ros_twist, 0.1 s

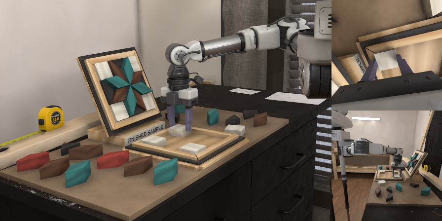R 697 -45 51, -1 0 -100, -100 1 1, 53. Base. Camera -95 1076 460, 58 -77 -25, -80 -59 -4

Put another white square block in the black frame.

twist: {linear: {x: 0.001, y: 0.001, z: -0.007}, angular: {x: 0.00, y: 0.00, z: 0.00}}
gripper: {position: 0.068}
cmd_vel: {linear: {x: 0.000, y: 0.000}, angular: {z: 0.00}}
